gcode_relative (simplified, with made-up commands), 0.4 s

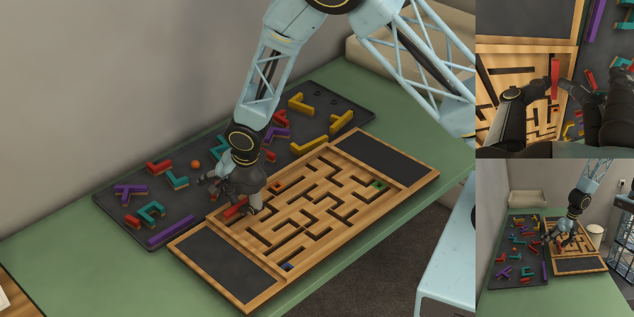R 668 -22 91, 24 -15 -96, 91 -32 27, 9, tips 0 -17 176, 30 106 171, 0 15 178, -30 105 172. Base. Camera -21 1083 1231, 42 -67 -61, -88 -48 -7

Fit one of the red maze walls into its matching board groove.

G91 G1 X0.5 Y-1.1 Z-14.6 A0.0 B0.0 C0.0 S0.0
